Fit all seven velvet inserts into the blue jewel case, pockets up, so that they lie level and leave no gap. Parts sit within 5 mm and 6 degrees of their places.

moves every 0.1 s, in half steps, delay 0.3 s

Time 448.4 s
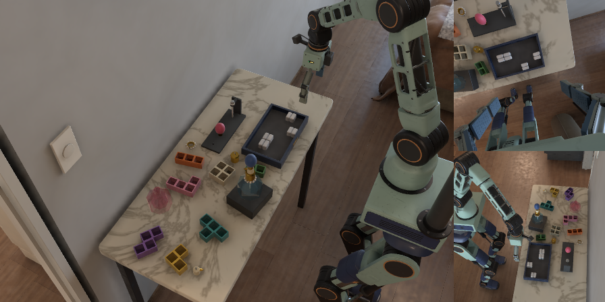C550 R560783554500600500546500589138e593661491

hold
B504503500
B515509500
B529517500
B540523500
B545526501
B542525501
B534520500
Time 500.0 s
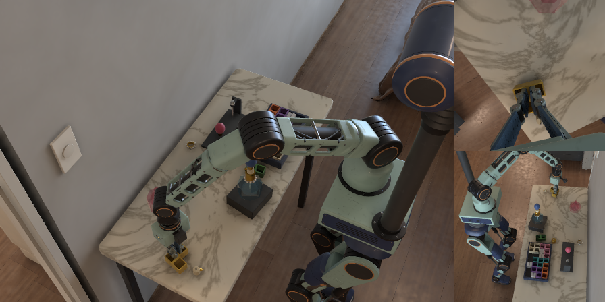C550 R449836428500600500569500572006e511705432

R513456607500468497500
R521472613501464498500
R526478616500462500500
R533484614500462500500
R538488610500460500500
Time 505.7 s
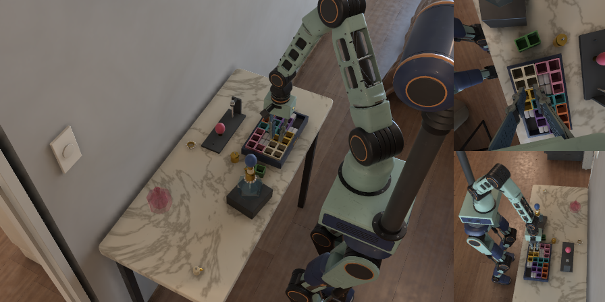C550 R531822536500600500409500542021e563674512

R449540438498492499500
R468552459497494500500
R485542484499496502500
R494524495
R500508500
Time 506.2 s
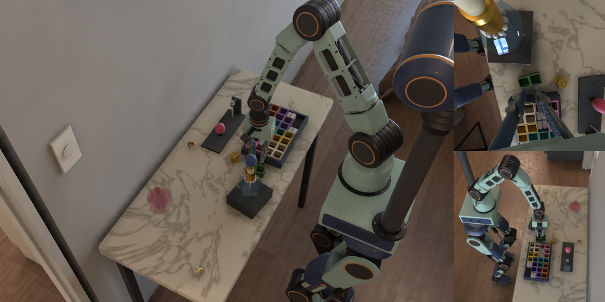C550 R514828515501600500406501533021e547675502

hold
hold
hold
R501508498
R501518498
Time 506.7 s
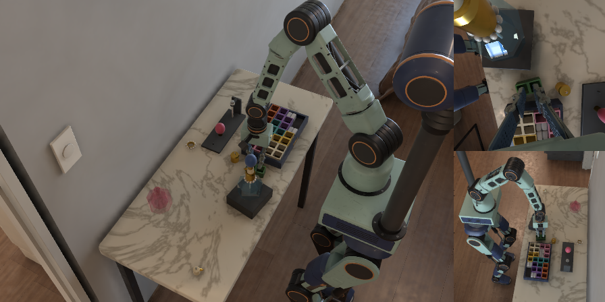C550 R513832513500600500405500532021e541679503

R500532500
R500538500
R500526500
hold
hold
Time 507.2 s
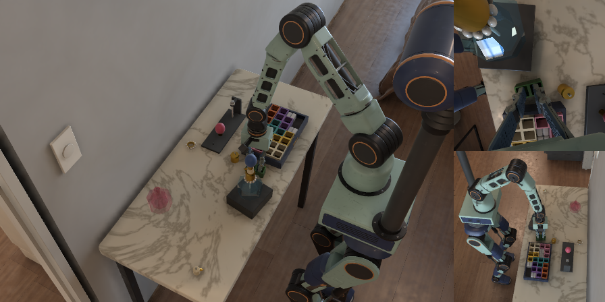C550 R513837513500600500405500532021e539682504

R500500500500500500479
hold
hold
hold
hold
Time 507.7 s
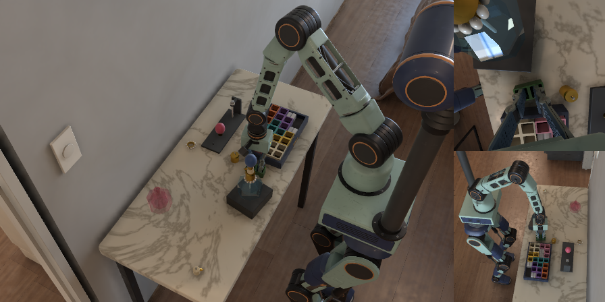C550 R513839513500600500405500532019e536685505

hold
hold
hold
R500476500
R502450501500504500500
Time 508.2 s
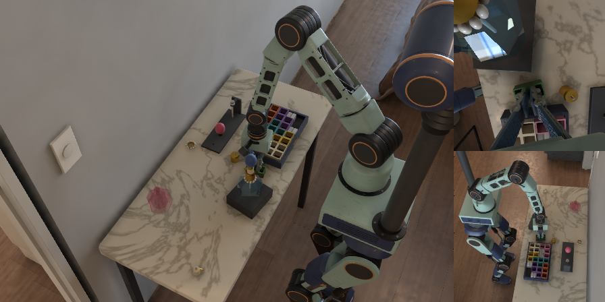C550 R513840513500600500405500532006e536685505

R514432518500522500500
R530430537500542500500
R544444555500552500500e560462497
R551466565498558499500e547480507
R552482568498560499500e536492515
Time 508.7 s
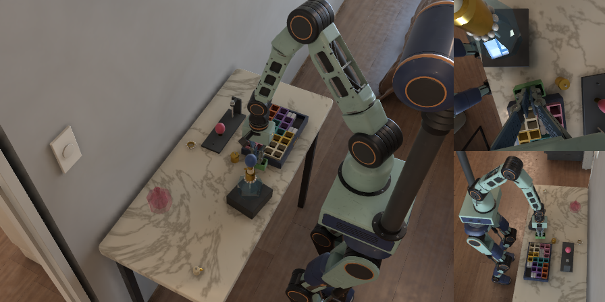C550 R515828516500600500410500543006e543678503

R550488567500560500500
R551492565500562500500
R552496564501562498500
R550498564501560498500
R548498563501560498500
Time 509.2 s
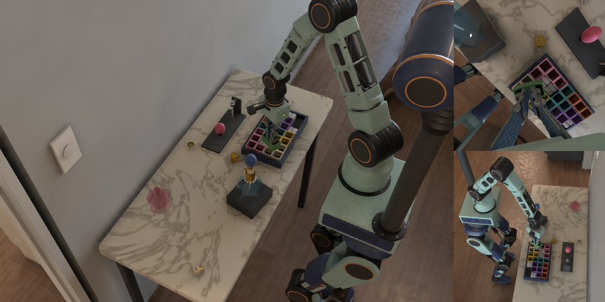C550 R529820534500600500446500584006e556672505

R551500565500562500500
R553504566500560500500
R555506570501558498500
R555508573503556500500
R551520565502550501500
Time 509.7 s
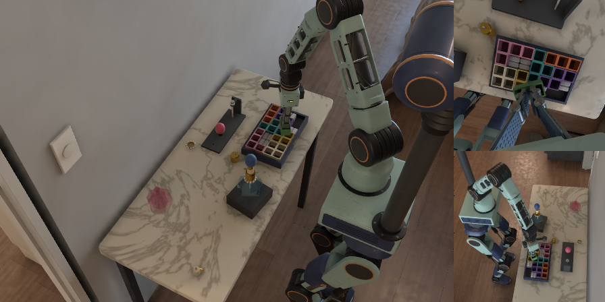C550 R542820551500600499502501600006e561674511

R544528552500538500500
R523526529501520498500
R506518509
R501510498
hold
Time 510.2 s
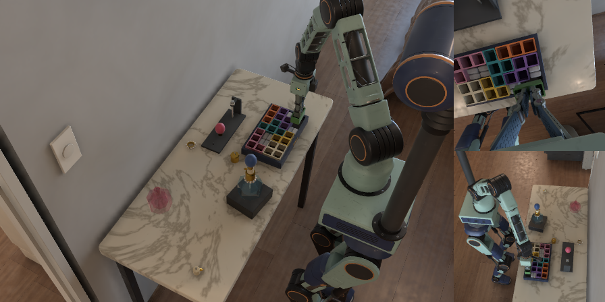C550 R555825568500600499545501589006e565681520

R500500500
hold
hold
R500506500499502502500
R500510500
R500512500
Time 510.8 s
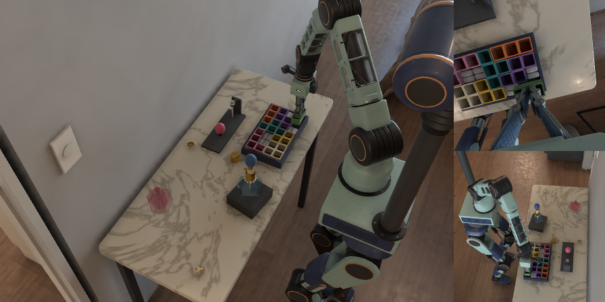C550 R555827569500600500545500589006e565683522

R498512499
R498510499
R499508502
R499512502
R499518502
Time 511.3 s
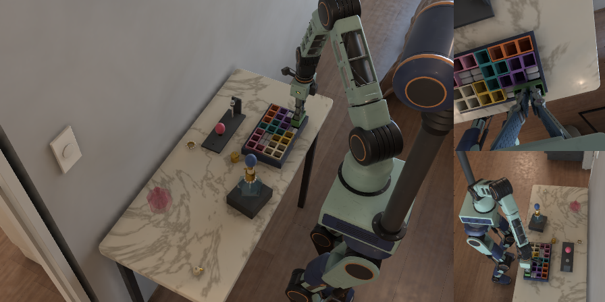C550 R555830569499600500546501589006e565685524

R500522500
R500520500
R500516500
R500512500
hold
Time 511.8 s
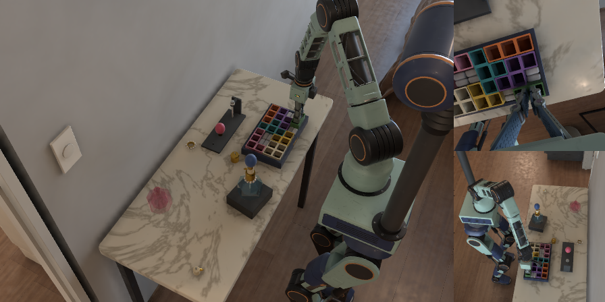C550 R555834569499600500546501589006e564687526

hold
R500500500500500500515
hold
hold
hold
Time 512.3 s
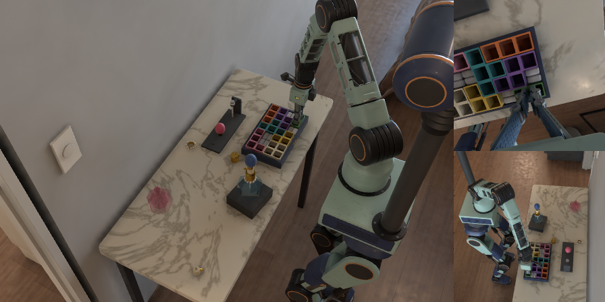C550 R555836569499600500546501589006e564689527

hold
hold
R500472500
R500444500
R501424498
R501420498500500500540
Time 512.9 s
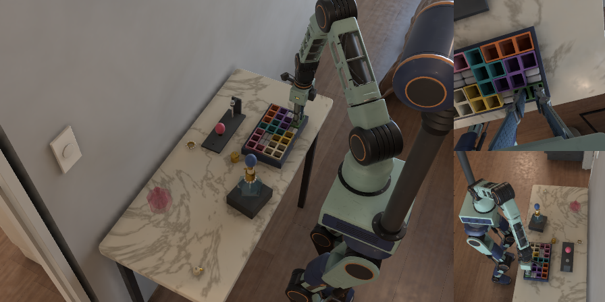C550 R555836569499600500546500589021e564689527

R500418500498500499540
R500420500498500499540
R499424502500500500540
R500436500500500500529
R500464500
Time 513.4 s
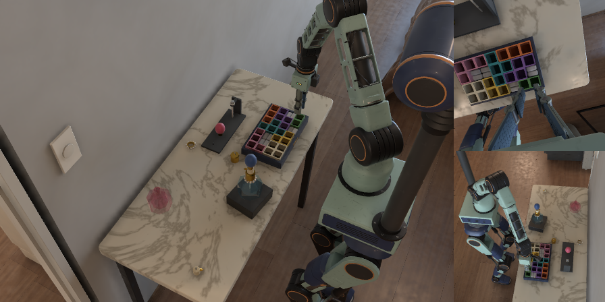C550 R555817569499600500546500589029e567677516

R499490502
hold
hold
hold
hold
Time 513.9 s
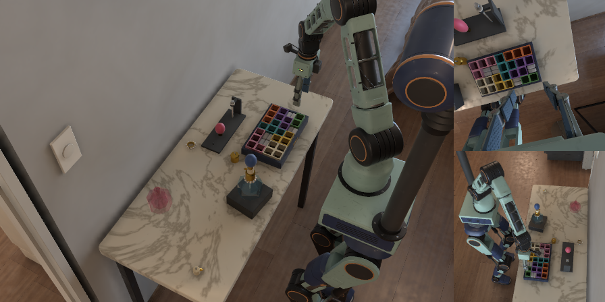C550 R555803569499600500546500589070e569670509

hold
hold
hold
hold
hold
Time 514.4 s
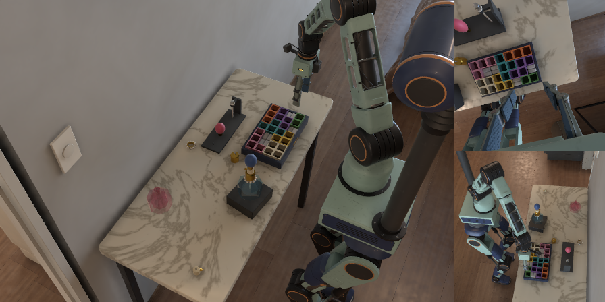C550 R555803569499600500546500589070e569670509

hold
hold
hold
hold
hold
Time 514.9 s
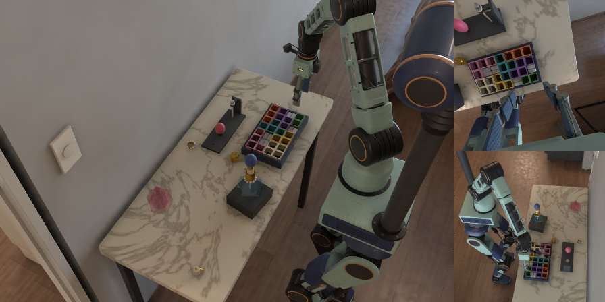C550 R555803569499600500546500589070e569670509

done
